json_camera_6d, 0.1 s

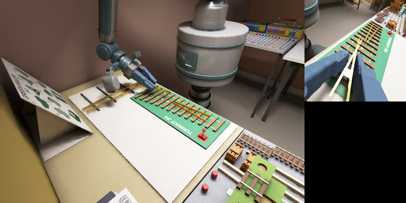R 0 -67 730, 78 63 5, -40 54 -74, 15. Base. Camera 1126, -2 -80 -60
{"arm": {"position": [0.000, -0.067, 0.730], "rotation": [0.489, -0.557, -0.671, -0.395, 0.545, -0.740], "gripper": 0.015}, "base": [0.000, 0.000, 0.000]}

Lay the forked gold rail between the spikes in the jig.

{"arm": {"position": [0.013, -0.059, 0.719], "rotation": [0.459, -0.526, -0.716, -0.503, 0.511, -0.697], "gripper": 0.010}, "base": [0.000, 0.000, 0.000]}
